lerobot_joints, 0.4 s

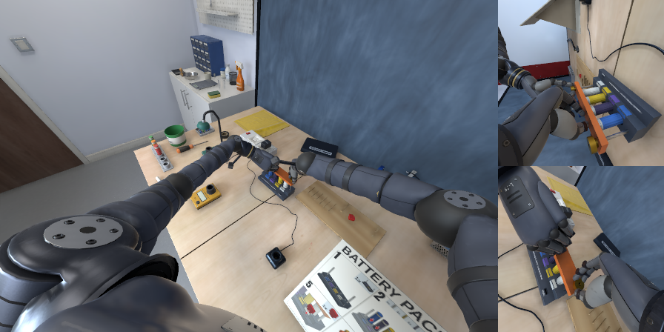R joints 83 -3 -112 61 58 -47 69, 633 100 119, 0 0 -100, 96 28 0, 13, tips 10 33 123, 26 58 125, 7 63 126, -10 41 56, -22 41 51. L joints 44 29 -33 52 104 -69 -149, 670 200 112, 70 -40 -59, 49 87 -1, 2, tips 15 -35 124, 16 -60 125, 7 -43 74, -9 -40 66, -22 -39 60. Torso joints 714. Base. Head 29 46. Camera 118 38 687, 62 33 -71, 48 -88 0
{"right_j1.pos": 83.5, "right_j2.pos": -2.5, "right_j3.pos": -112.4, "right_j4.pos": 61.3, "right_j5.pos": 57.8, "right_j6.pos": -47.5, "right_j7.pos": 68.8, "right_grip.pos": 13, "right_thumb_x.pos": 9.8, "right_thumb_y.pos": 32.6, "right_thumb_z.pos": 123.5, "right_index_x.pos": 26.2, "right_index_y.pos": 57.8, "right_index_z.pos": 125.2, "right_middle_x.pos": 6.8, "right_middle_y.pos": 62.7, "right_middle_z.pos": 125.7, "right_ring_x.pos": -9.8, "right_ring_y.pos": 41.4, "right_ring_z.pos": 56.5, "right_little_x.pos": -21.7, "right_little_y.pos": 40.8, "right_little_z.pos": 51.5, "left_j1.pos": 44.2, "left_j2.pos": 28.8, "left_j3.pos": -32.7, "left_j4.pos": 51.8, "left_j5.pos": 103.6, "left_j6.pos": -69.2, "left_j7.pos": -149.0, "left_grip.pos": 2, "left_thumb_x.pos": 14.6, "left_thumb_y.pos": -34.6, "left_thumb_z.pos": 124.4, "left_index_x.pos": 15.7, "left_index_y.pos": -59.6, "left_index_z.pos": 125.1, "left_middle_x.pos": 6.7, "left_middle_y.pos": -43.3, "left_middle_z.pos": 73.8, "left_ring_x.pos": -9.5, "left_ring_y.pos": -39.8, "left_ring_z.pos": 66.4, "left_little_x.pos": -21.5, "left_little_y.pos": -38.9, "left_little_z.pos": 59.8, "t1.pos": 714.2, "forward.pos": 0.0, "left.pos": 0.0, "turn_left.pos": 0.0, "pan.pos": 28.5, "tilt.pos": 45.7}

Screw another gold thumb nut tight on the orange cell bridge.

{"right_j1.pos": 80.7, "right_j2.pos": -3.9, "right_j3.pos": -108.0, "right_j4.pos": 59.0, "right_j5.pos": 53.3, "right_j6.pos": -54.4, "right_j7.pos": 73.9, "right_grip.pos": 0, "right_thumb_x.pos": 22.9, "right_thumb_y.pos": 62.6, "right_thumb_z.pos": 110.5, "right_index_x.pos": 21.1, "right_index_y.pos": 42.3, "right_index_z.pos": 118.7, "right_middle_x.pos": 5.3, "right_middle_y.pos": 45.6, "right_middle_z.pos": 117.8, "right_ring_x.pos": -10.3, "right_ring_y.pos": 42.7, "right_ring_z.pos": 55.9, "right_little_x.pos": -21.5, "right_little_y.pos": 41.5, "right_little_z.pos": 50.7, "left_j1.pos": 44.5, "left_j2.pos": 28.0, "left_j3.pos": -33.4, "left_j4.pos": 49.3, "left_j5.pos": 102.8, "left_j6.pos": -69.4, "left_j7.pos": -149.9, "left_grip.pos": 2, "left_thumb_x.pos": 16.9, "left_thumb_y.pos": -34.2, "left_thumb_z.pos": 124.7, "left_index_x.pos": 17.1, "left_index_y.pos": -58.2, "left_index_z.pos": 125.1, "left_middle_x.pos": 6.7, "left_middle_y.pos": -43.2, "left_middle_z.pos": 73.8, "left_ring_x.pos": -9.5, "left_ring_y.pos": -39.9, "left_ring_z.pos": 66.0, "left_little_x.pos": -21.3, "left_little_y.pos": -38.9, "left_little_z.pos": 59.1, "t1.pos": 714.5, "forward.pos": 0.0, "left.pos": 0.0, "turn_left.pos": 0.0, "pan.pos": 28.5, "tilt.pos": 45.7}
